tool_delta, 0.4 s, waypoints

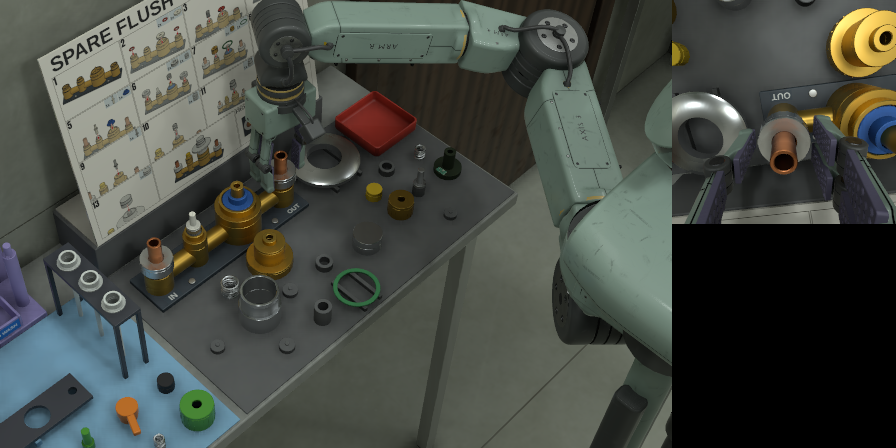R -37 1168 1102, 0 100 0, -79 0 -62, 50. Camera 1246, 3 76 65, 100 -4 0

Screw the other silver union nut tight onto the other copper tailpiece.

R500500500500500421486
